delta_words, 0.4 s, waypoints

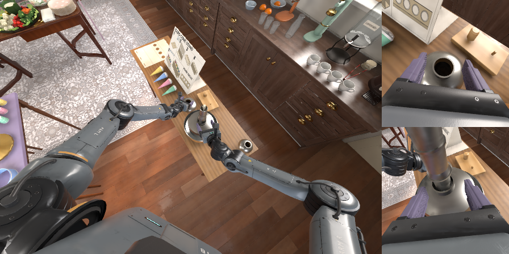R 82 699 288, -23 50 84, 96 0 26, 75. L -26 840 539, 39 57 72, 88 0 -48, 74. Head 25 69. Camera 1697, 0 93 36, 100 0 0

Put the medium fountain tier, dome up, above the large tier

R right 82 down 12 near 38 tipnear 2 cw 7 close 6 L right 5 down 27 away 8 tipaway 0 close 40
